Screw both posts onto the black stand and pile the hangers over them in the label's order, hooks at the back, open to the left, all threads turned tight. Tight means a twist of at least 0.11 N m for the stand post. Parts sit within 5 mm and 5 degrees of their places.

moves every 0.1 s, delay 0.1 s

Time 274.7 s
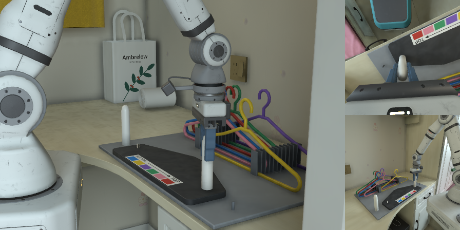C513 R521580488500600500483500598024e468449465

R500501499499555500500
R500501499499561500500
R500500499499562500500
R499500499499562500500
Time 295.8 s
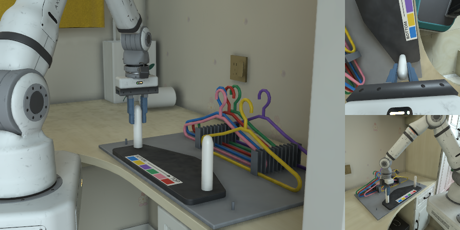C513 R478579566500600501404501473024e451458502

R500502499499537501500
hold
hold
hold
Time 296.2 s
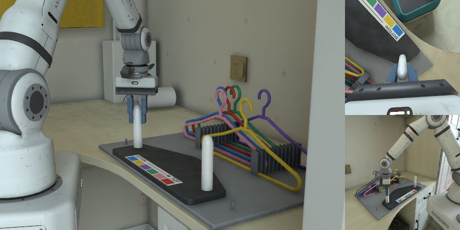C513 R478579566501600501401500516024e451458502

R500502500499500501510
R500502500499500501507
hold
hold
R499499499500487500500
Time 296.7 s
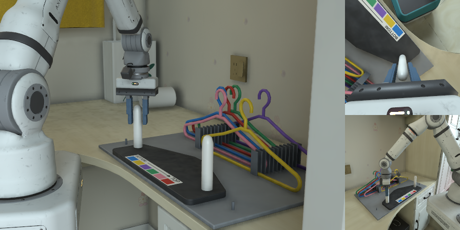C513 R478580566500600500401500516031e452459503

R499498499500463500500
R499498499500445500500
R500499499500439500500
R500500500500439501500
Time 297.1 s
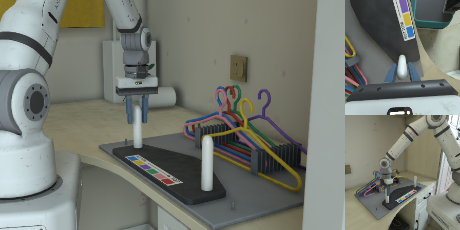C513 R477580566500600500408500460031e451458502

R500500500500439501500
R500500500500439500500
R500500500500438500500
R500500500500438501500
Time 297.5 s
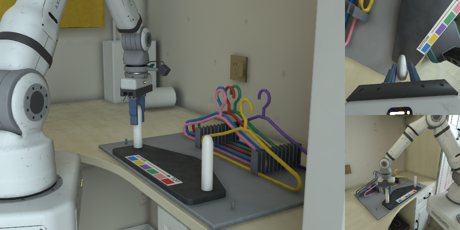C513 R477580566500600500473500404031e451458502

R500500500500438501500
R500500500501439501500
R499500500501439500500
R500500500500438500500
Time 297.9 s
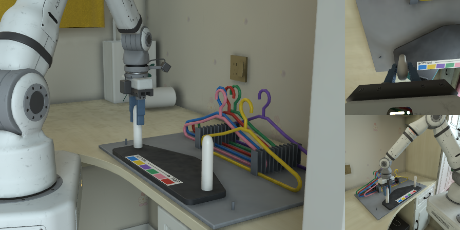C513 R477580566500600500558500419031e452458502

R500499500500438500500
R500500500500438500500
R500500499500439500500
R500500500500439501500
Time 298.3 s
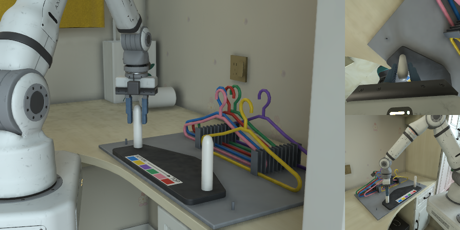C513 R477580566500600500600500496031e451458502

R500500500500438501500
R500500500500438500500
R500500500501438500500
R500499500501439501500
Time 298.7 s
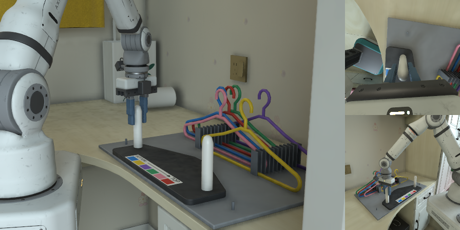C513 R477580566500600500566500575031e451458502

R500500500500439501500
R500500500500438500500
R500500500501438500500
R500499499501439500500
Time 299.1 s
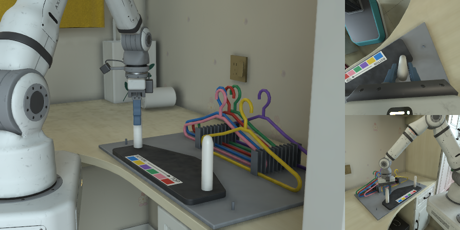C513 R477580566500600500483500598031e452458503

R500500500500439500500
R500500500500452500485
R500500500500475500500
hold
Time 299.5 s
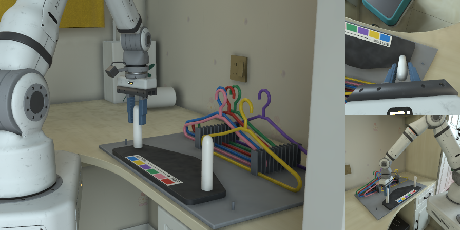C513 R477580566500600500420500560031e451458502

hold
hold
hold
R500500500500514500500
R500501500500537500500
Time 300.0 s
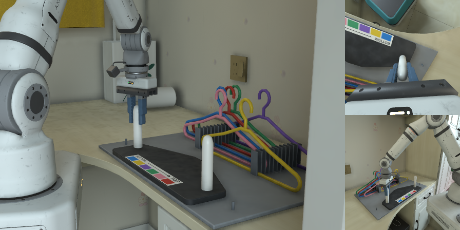C513 R477580566500600500419500558024e451458502

R500501500500554500500
R500501500500561500500
R500501500500562500500
R501501499499562500500
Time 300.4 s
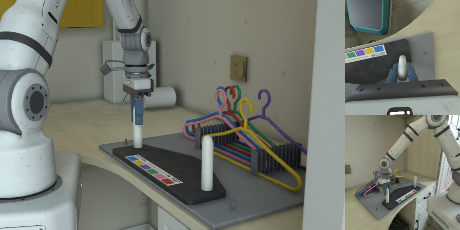C513 R477580566500600500473500596024e451458502

R501501499499561500500
R501501499499561499500
R500501498499562499500
R500501498499562500500
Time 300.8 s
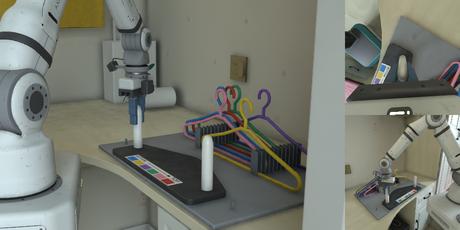C513 R477580566500600501558500581024e452458502

R500501498499562500500
R500501498498561500500
R500501497498561500500
R499501497498562500500
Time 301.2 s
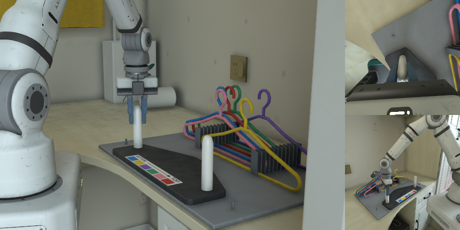C513 R478580566500600501600500505024e452458502

R499501497498562500500
R499500497498561501500
R498500498499561501500
R498500498499562501500
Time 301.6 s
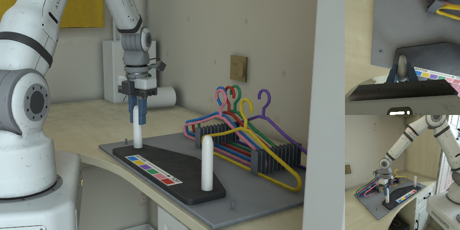C513 R478580566501600501567500425024e452458502

R498500498499562501500
R498500498499562501500
R498500499499562501500
R498500499499561501500
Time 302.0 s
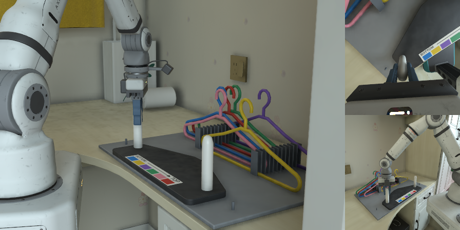C513 R478580566501600501483501401024e452458502

R498500499499561501500
R498500500499562501500
R498500500500562501500
R498500500500561501500
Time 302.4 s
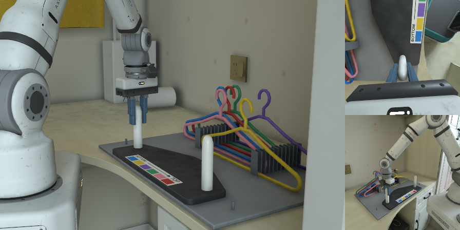C513 R478580566501600500412501452024e452458502

R499500500500548501500
R499500500500525501500
hold
hold
